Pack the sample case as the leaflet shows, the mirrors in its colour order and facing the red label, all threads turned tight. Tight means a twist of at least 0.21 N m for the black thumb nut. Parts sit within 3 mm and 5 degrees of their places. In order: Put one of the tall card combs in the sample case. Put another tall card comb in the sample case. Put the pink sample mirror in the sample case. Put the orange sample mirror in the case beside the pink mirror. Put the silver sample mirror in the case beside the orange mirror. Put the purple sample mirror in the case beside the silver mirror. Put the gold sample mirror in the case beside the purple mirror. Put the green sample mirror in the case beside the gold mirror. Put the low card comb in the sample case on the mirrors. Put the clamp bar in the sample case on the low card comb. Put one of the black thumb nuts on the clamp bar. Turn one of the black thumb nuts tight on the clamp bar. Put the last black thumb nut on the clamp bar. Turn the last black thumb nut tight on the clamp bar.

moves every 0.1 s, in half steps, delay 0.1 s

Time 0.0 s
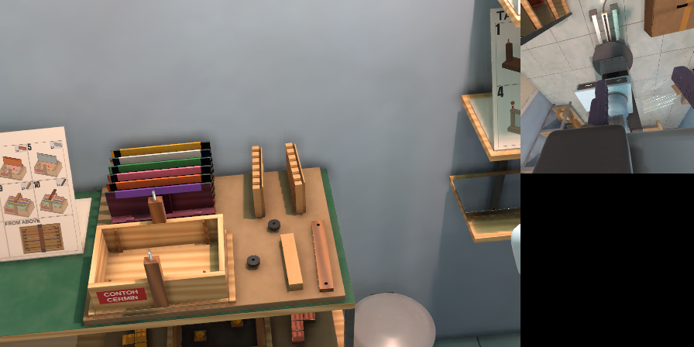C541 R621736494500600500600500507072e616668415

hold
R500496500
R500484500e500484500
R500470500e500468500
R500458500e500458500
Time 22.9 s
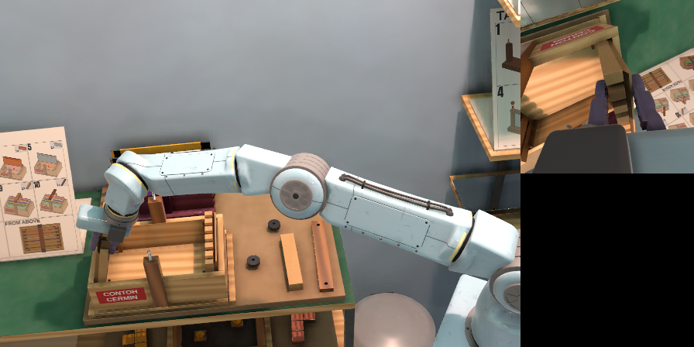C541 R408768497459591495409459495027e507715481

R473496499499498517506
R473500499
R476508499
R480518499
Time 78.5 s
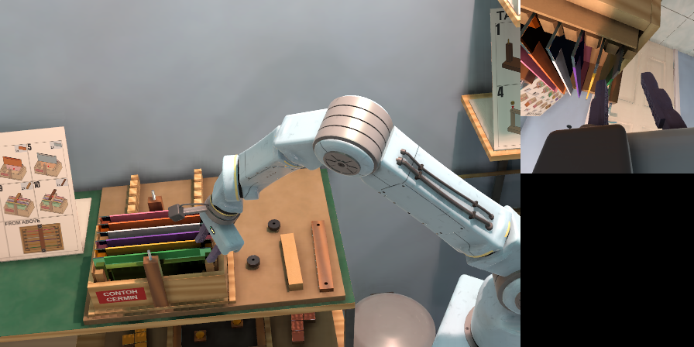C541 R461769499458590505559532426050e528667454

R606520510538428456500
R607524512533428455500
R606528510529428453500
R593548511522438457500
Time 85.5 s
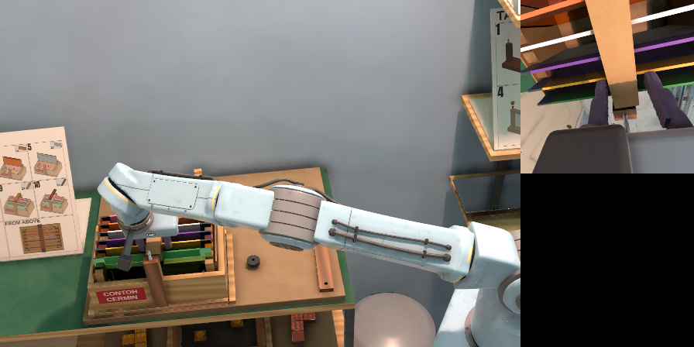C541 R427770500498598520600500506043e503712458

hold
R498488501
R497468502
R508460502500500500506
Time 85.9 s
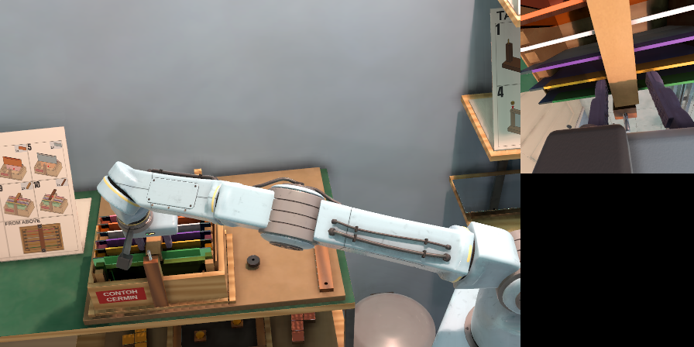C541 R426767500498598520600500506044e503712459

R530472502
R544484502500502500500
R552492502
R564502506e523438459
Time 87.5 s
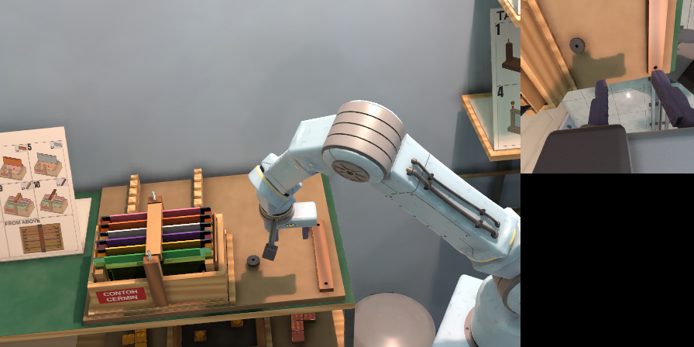C541 R504776506499598521600500504050e531664450

R578562507
R553576504
R528568503
R508546502
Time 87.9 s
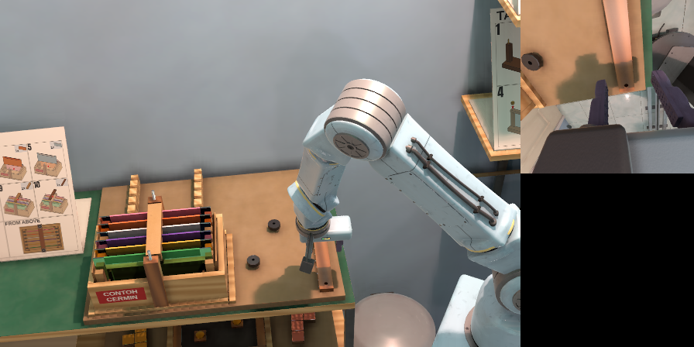C541 R514790507499598521600500503050e530667463

R500522500
hold
hold
hold
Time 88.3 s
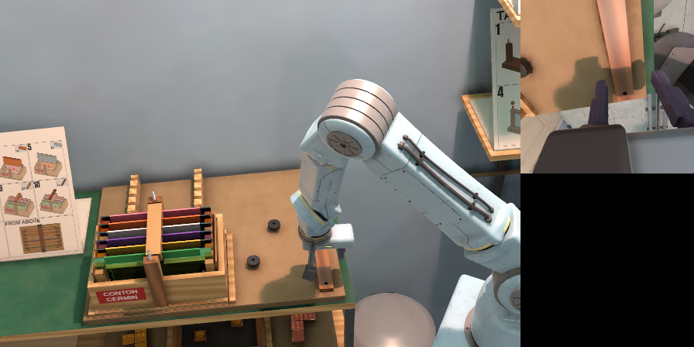C541 R514792507499598521600500503050e529668465

R500514500
R503528501
R504540502
R506546501
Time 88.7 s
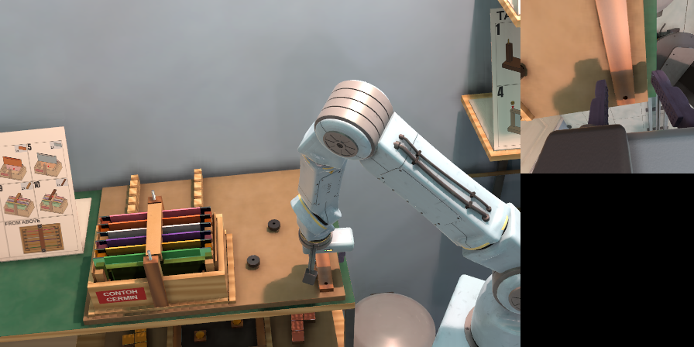C541 R514798507499598521600500503050e527672469

R503538501502502499500
R503526501
R503514498500500500500
R503504501
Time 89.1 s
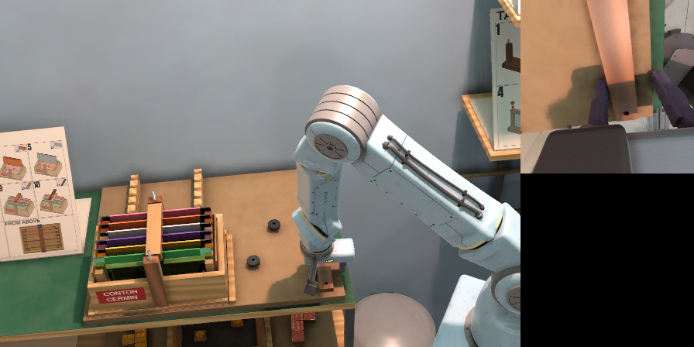C541 R515804507500598521600500503049e524676473

hold
R500502500500500500460
R500502500500500500460
R500502500500500500460
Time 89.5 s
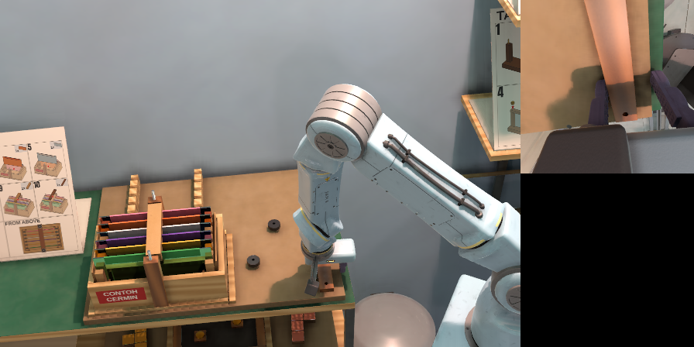C541 R515804507500598521600500503039e524676473

R500502500500500500461
hold
hold
hold
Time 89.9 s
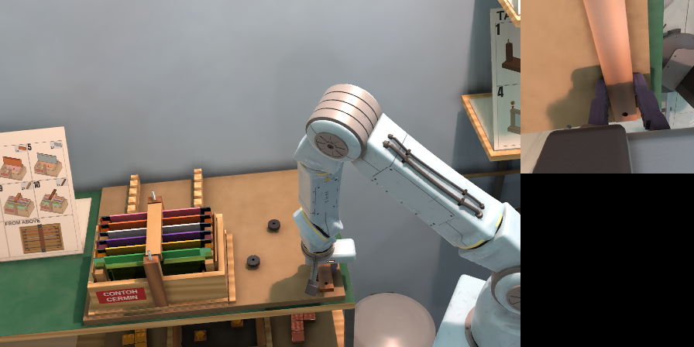C541 R515804507500598521600500503029e524676473

hold
R498480501
R500456500
R500428500
R494414499
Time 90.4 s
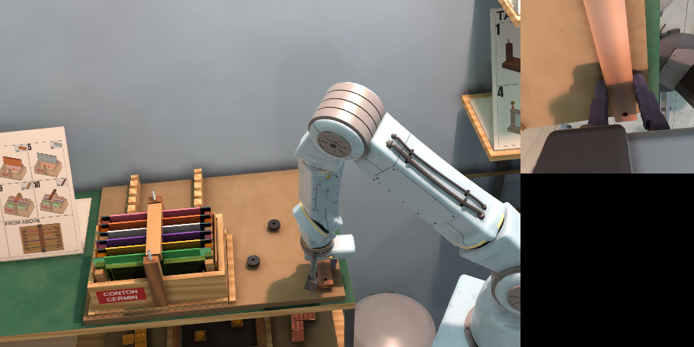C541 R515797507500598521600500503029e528670467

R472418497
R444434494
R417452494500498500500
R404462491
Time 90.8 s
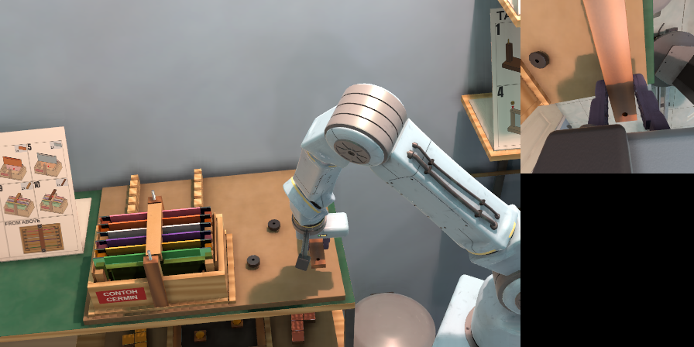C541 R507781507500598521600500503028e529666452

R396466491
R396468491
R399468491
R397468492
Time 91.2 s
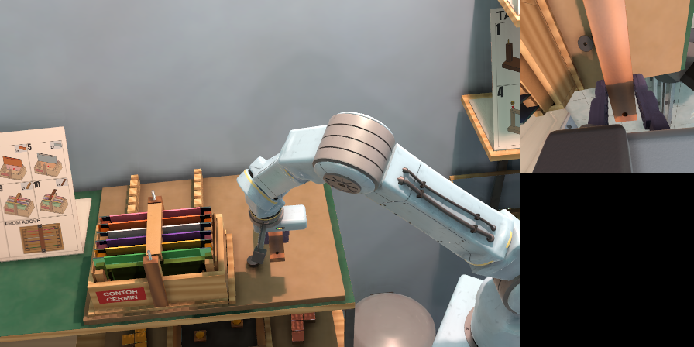C541 R484773505500598521600500503028e523672444

R399468491500498500500
R398468490
R398468490499498503500
R399468491
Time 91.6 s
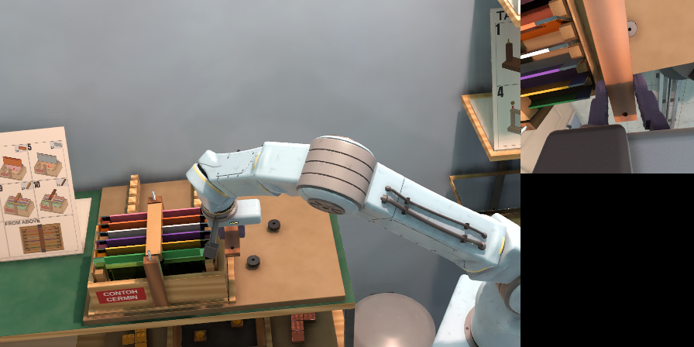C541 R462766503500598521600499504028e517681444

R403470494
R410472494500498500500
R419476493
R432478494
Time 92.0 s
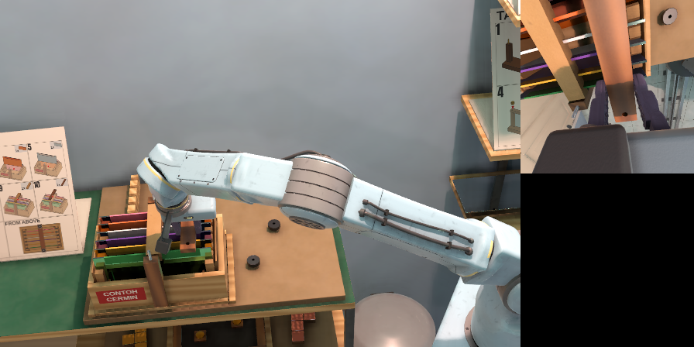C541 R442760501500598521600499505029e509693449

R437480495
R446488497
R457504497
R472512497
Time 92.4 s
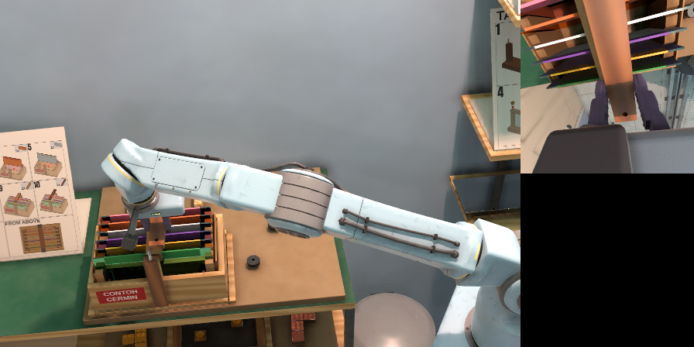C541 R429757500499598521600500505029e504706458

hold
hold
hold
hold
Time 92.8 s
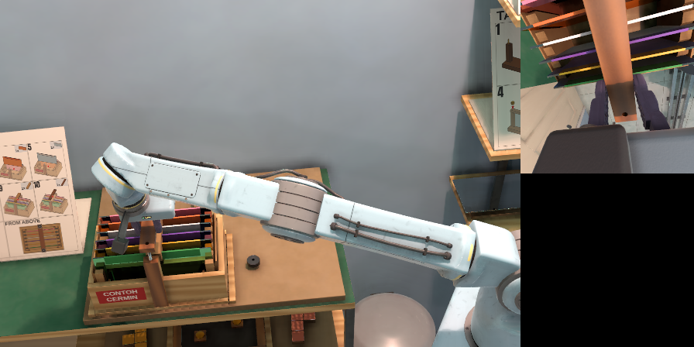C541 R427758500499598521600500505029e504709459

R500508500
R499516498503498501500
R499522498
R500520500
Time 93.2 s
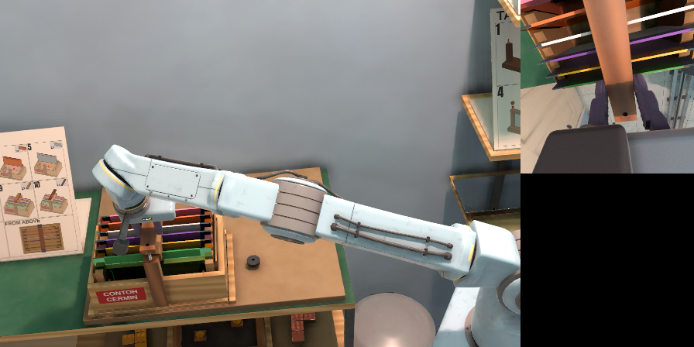C541 R427760499498598522600500506029e503709458

R501520502
R500520500
R499520498
R500518500
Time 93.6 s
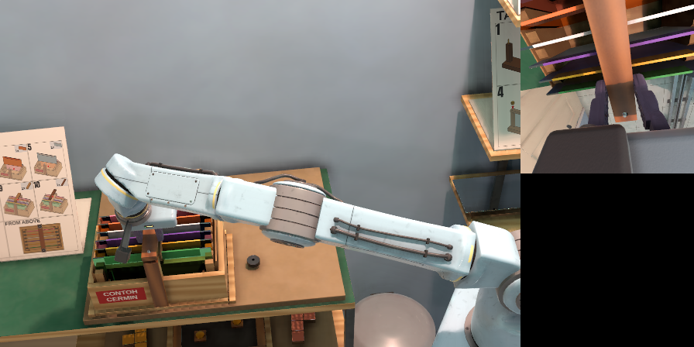C541 R427765500499598522600500506029e503710457

R500512500
hold
hold
R498502501500500500515
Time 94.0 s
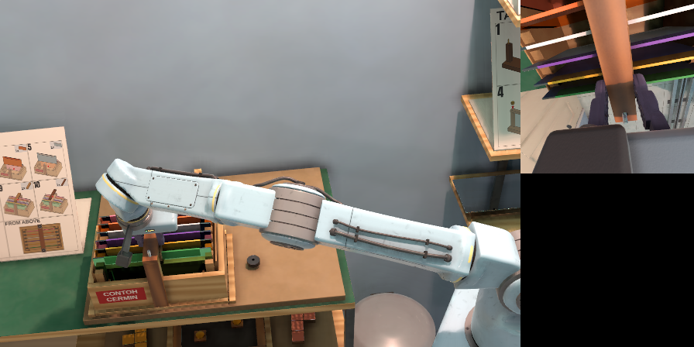C541 R427766500499598522600500506028e503711457

hold
hold
hold
R500488500
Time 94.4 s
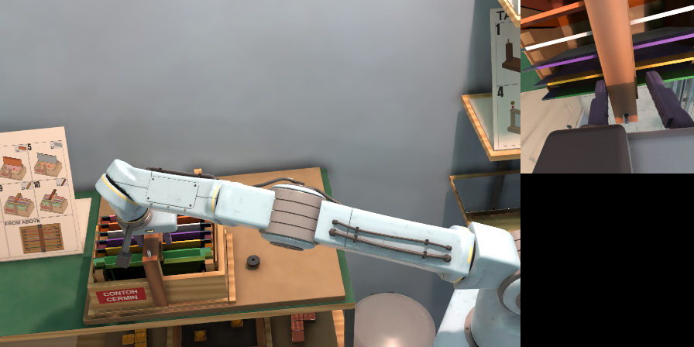C541 R427767500499598522600500506044e503711457

R497470499
R510462508
R533466526
R558482541500500500497
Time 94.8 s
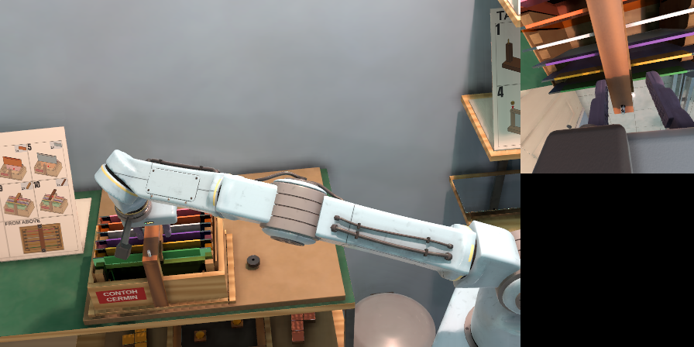C541 R430760502499598522600500506044e505705457

R572504549e526430481
R578520554e523444488
R579522556
R583522558
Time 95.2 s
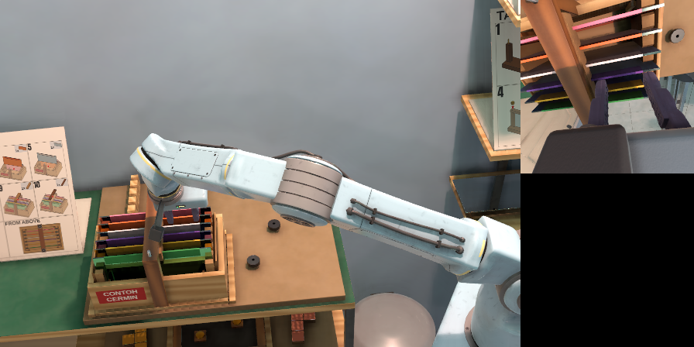C541 R448764515498598522600500506041e510692455

R583522558
R583522558
R583522558
R583522558
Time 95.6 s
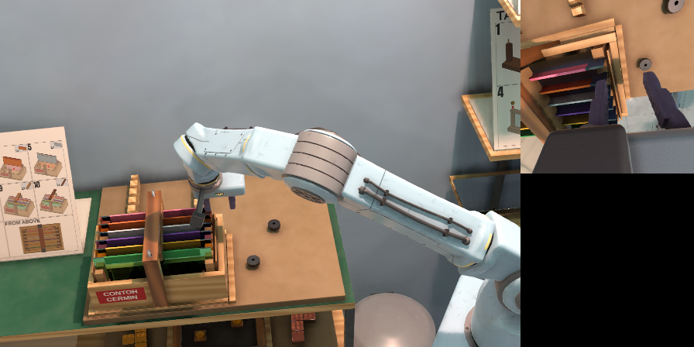C541 R464768526498598522600500506041e515684460

R579522556
R579528556499502498500
R575538554
R562558544
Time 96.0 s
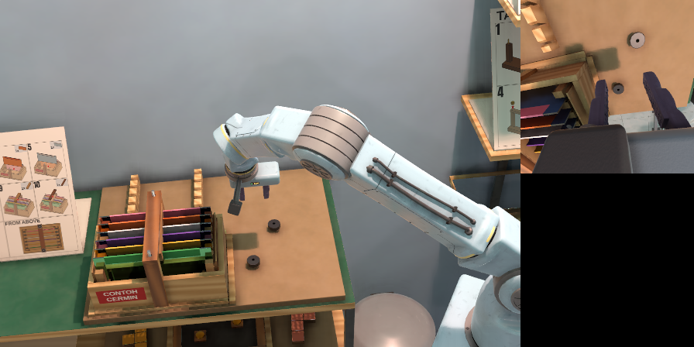C541 R483776540499598521600500505041e520681470

R539576527500500500500
R521582515
R509564506
R503538501
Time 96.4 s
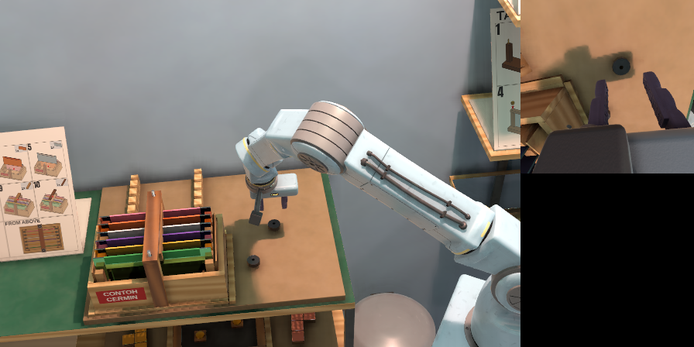C541 R487790543499598521600500506041e518687477

R499516498
hold
hold
R502522499500498500500
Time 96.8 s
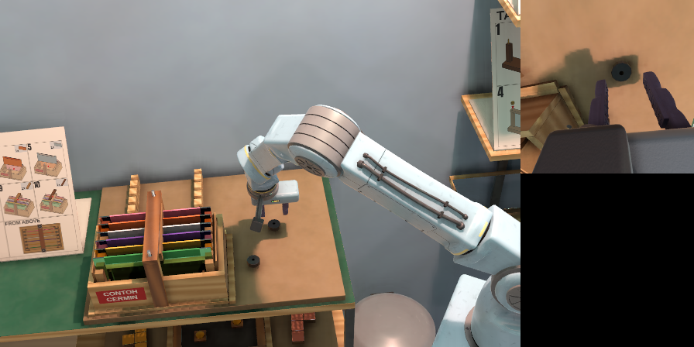C541 R487792542499598521600500506041e517688477

R503544498498496501500
R506550498
R507540500
R504524500
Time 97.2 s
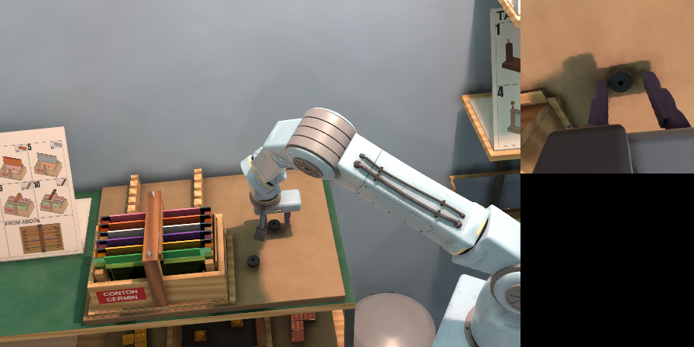C541 R488802542498598520600500507041e516693481

hold
hold
R500498500500500500460
hold
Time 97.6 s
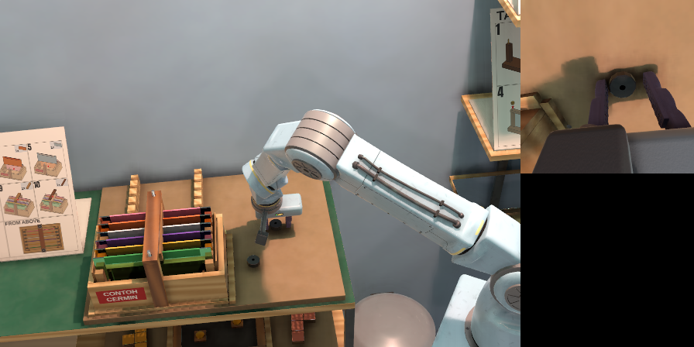C541 R489803542498598520600500507039e516694481

hold
hold
hold
hold
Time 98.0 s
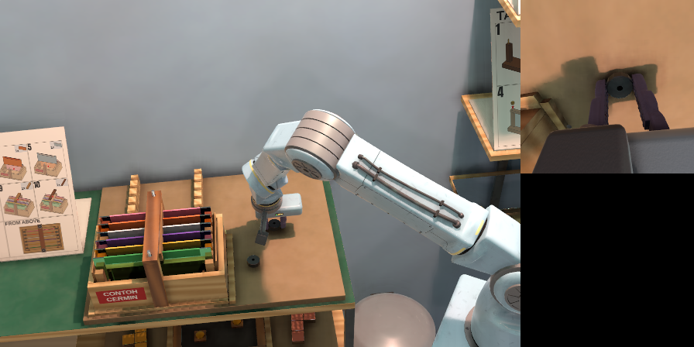C541 R489803542498598520600500507028e516694481

hold
hold
R500478500
R500452500
R499424498500496500500
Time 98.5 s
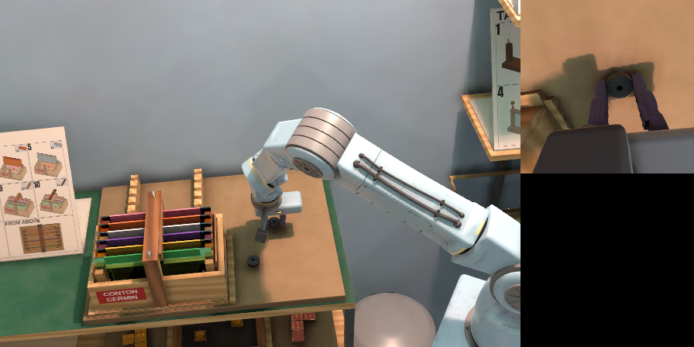C541 R489798542498598520600500507028e517690480

R497408495500490500500
R485402484499476498500
R469408470496460498500e528448473
R447430451496454498500e518464469
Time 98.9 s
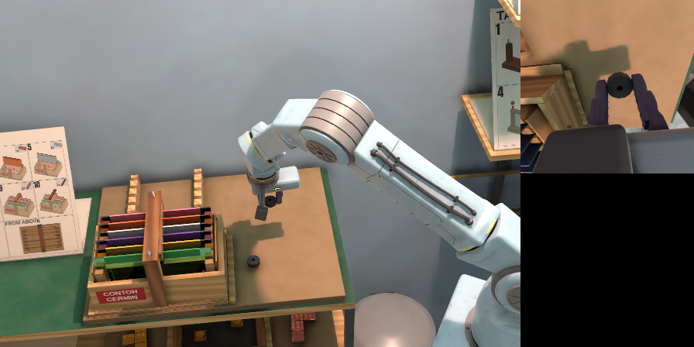C541 R485777539495598519597500525028e523678474

R432454435496454498500
R423466426497456499500
R421470425498458501500
R422472424500458500500
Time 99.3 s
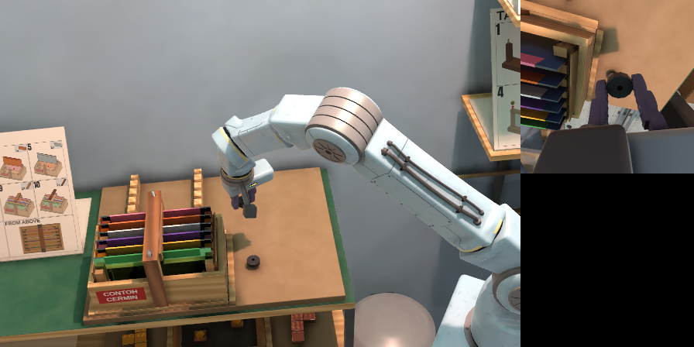C541 R469769524491598514583500555028e524675468

R421474422500458500500
R422474424498458501500
R423472426499458503500
R422472427499458503500
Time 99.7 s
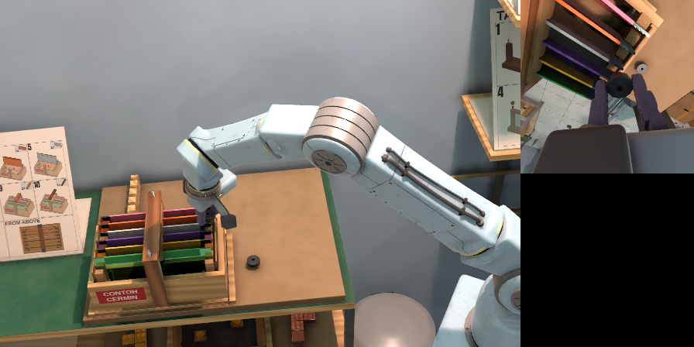C541 R450762505485598510558500581028e522676463

R421472422502458503500
R423474426502460503500
R427474428502462503500
R441478445502470503500
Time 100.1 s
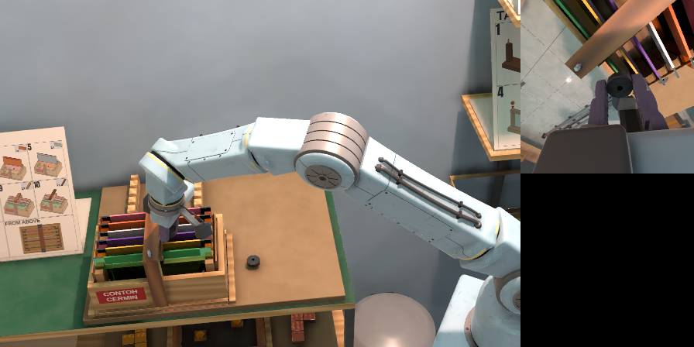C541 R436757491482598507534500594028e517681459

R459486462499478503500
R480492480499488503500
hold
hold
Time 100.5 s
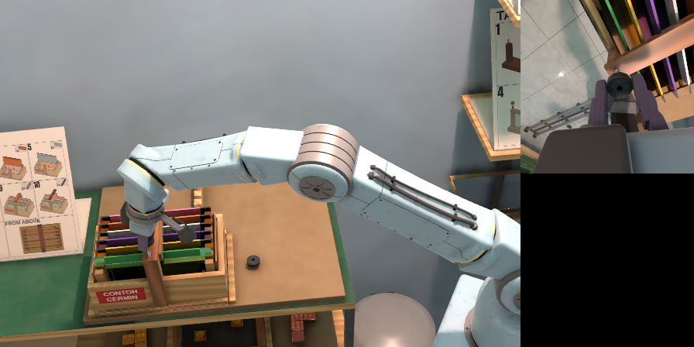C541 R430755485479598505524500597028e515683458

hold
R505512497
R510520493499500498500
R506520494
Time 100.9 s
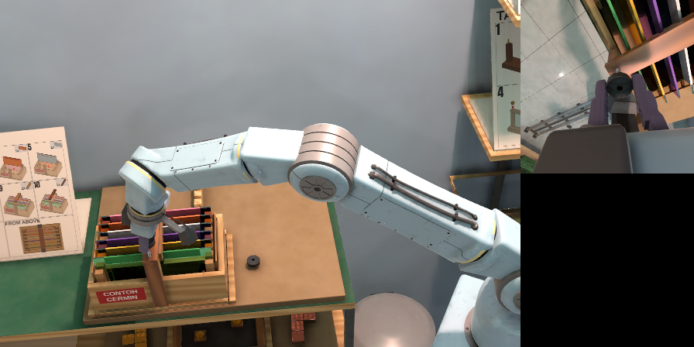C541 R431757485480598505525500597028e516683458

R498514501
R495510503
R494506506
R495504503
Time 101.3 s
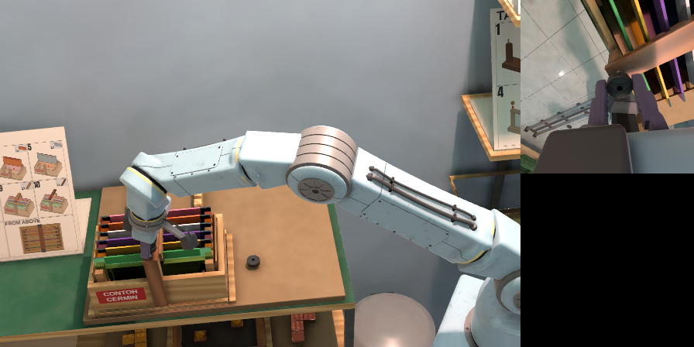C541 R430759485480598505525500597028e515685458

R495506503
R495508503
R495506503
R497504502
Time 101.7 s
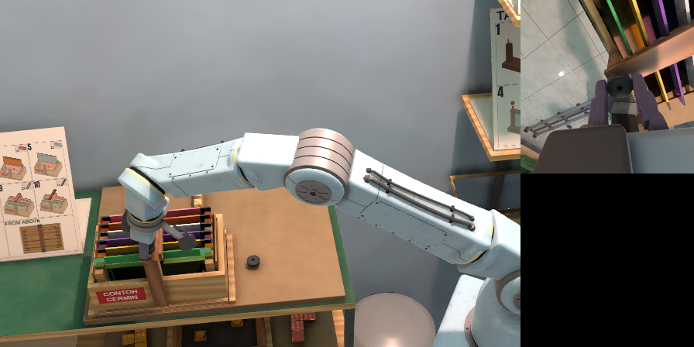C541 R430760486480598505525500597028e514686459

R498506501
R500510500
R500508500
hold
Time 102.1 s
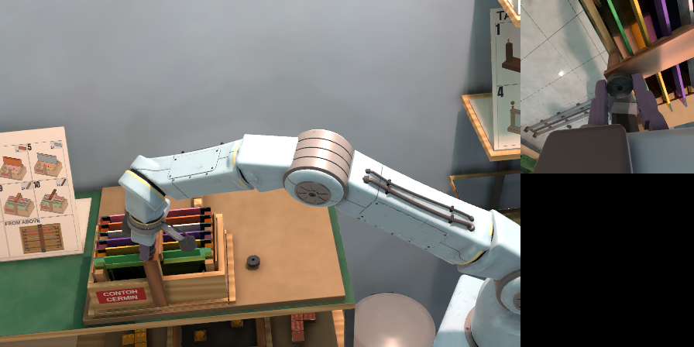C541 R430761485480598505525500597028e514687458

hold
R498504501500500500516
hold
R499502503
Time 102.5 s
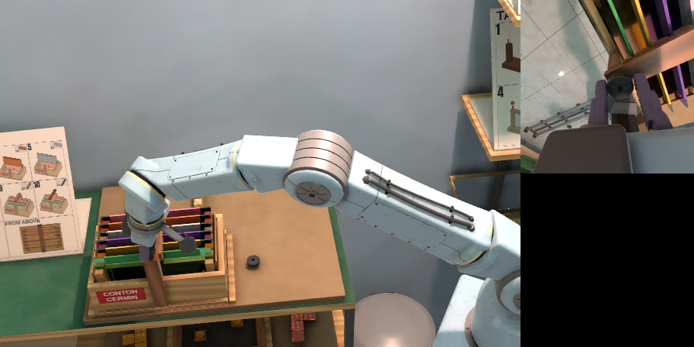C541 R430762485481598505525500597041e513687458

hold
R500500500501500497500
R501500497498500489500
R501500494497500488500
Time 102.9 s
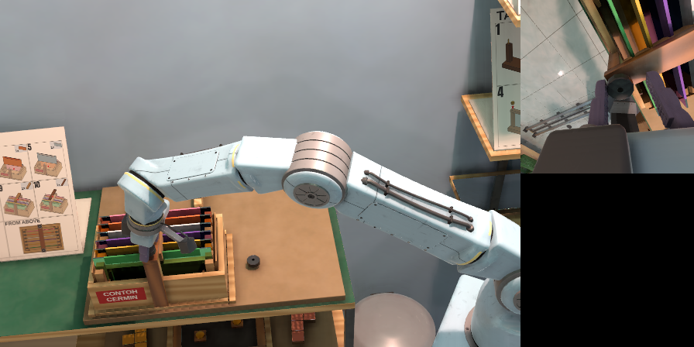C541 R430762485484599504525500597044e512689459

R500502496
hold
hold
hold
R487504506
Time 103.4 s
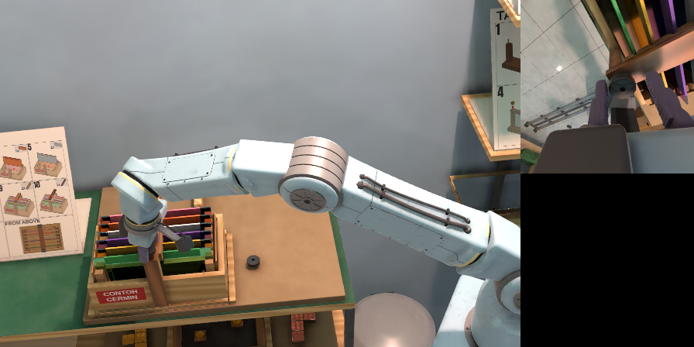C541 R430762485487599504525500597044e512690459

R476506515
R475508521
R485502524
R497500535
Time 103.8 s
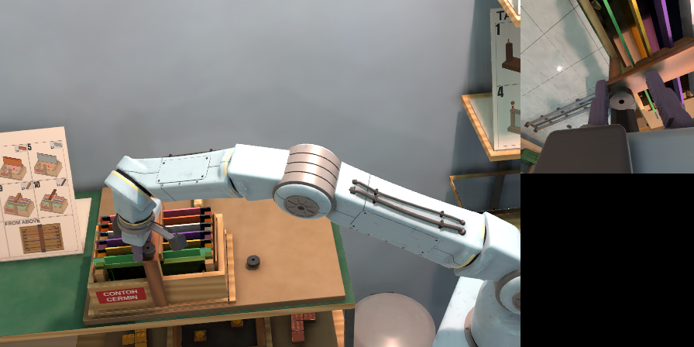C541 R425763487487599503525500597044e508698462

R509500544
R524500537
R530500521
R538500504
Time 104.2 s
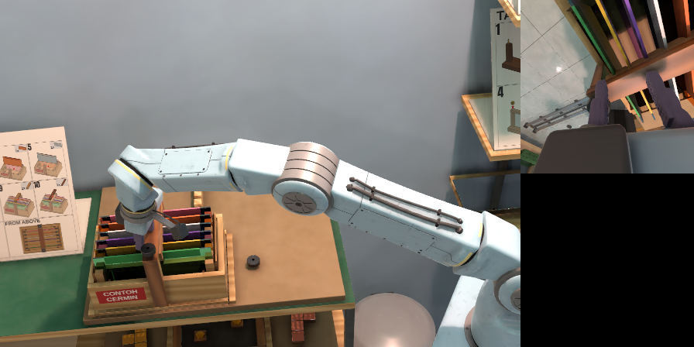C541 R428763495486599503525500597044e510695465

R542500492
R536498479
R525498472
R509500459
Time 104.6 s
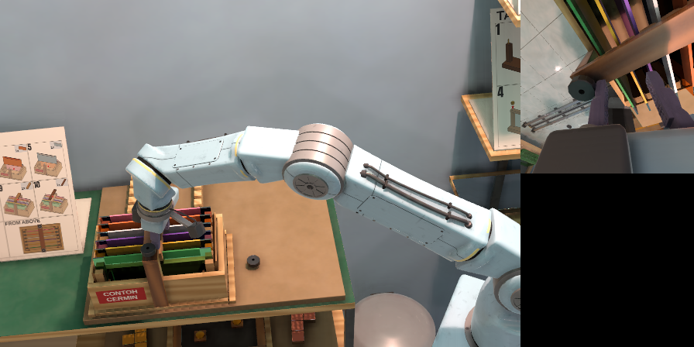C541 R436763494486599504525500597044e515685463

R493500452
R481500463
R470498476
R455498496
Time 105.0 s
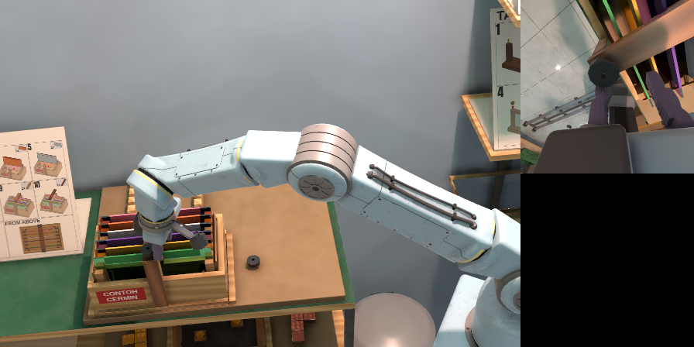C541 R435763485487599503525500597044e514686459

R444498513
R456502521
R477502527
R497500535
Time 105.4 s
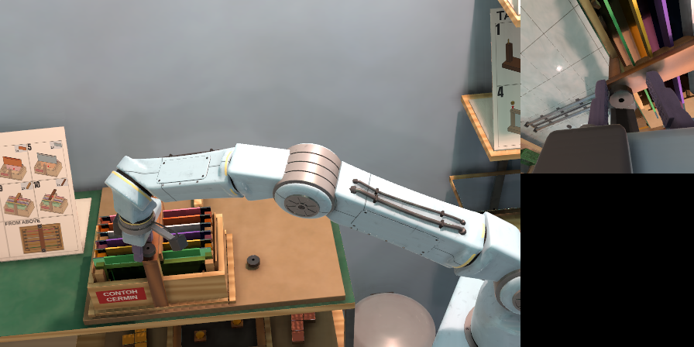C541 R425763487487599503525500597044e508697462

R509500544
R523500535
R531500518
R538500504e520454487
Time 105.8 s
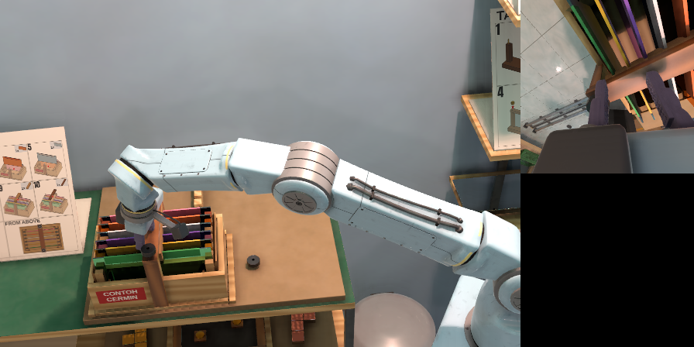C541 R429763495487599504525500597044e511695466

R542500492e523450480
R535498480
R524500470
R507500460
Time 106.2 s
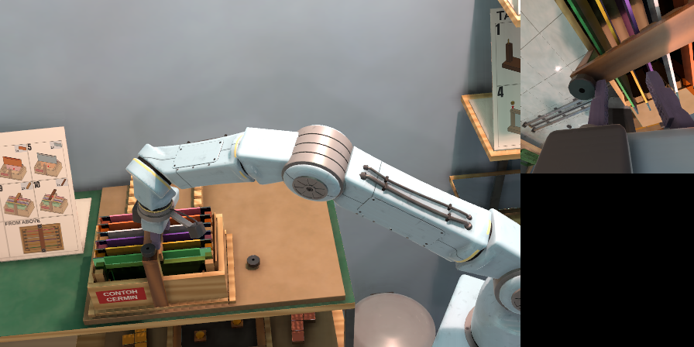C541 R436763493486599504525500597044e515685462

R494500454
R481500463
R470500476
R455500496
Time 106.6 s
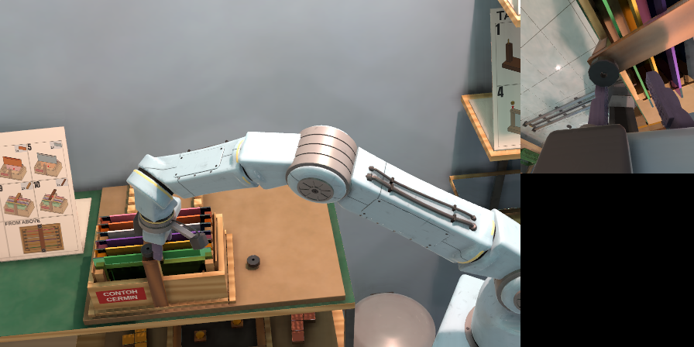C541 R435763485487599503525500597044e514686458

R444500513
R456500521
R479500526
R497500535
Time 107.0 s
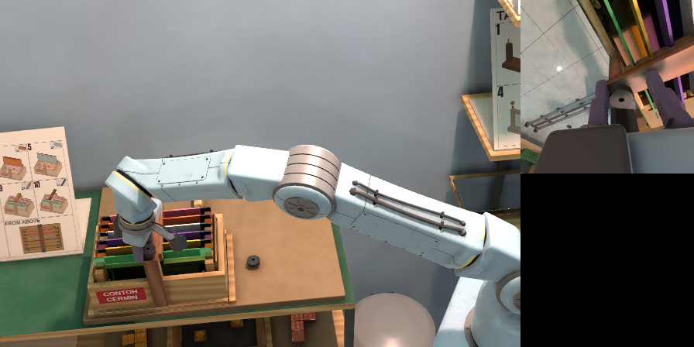C541 R425763488487599503525500597044e508697461

R509500544
R522500538
R531500523
R540500503
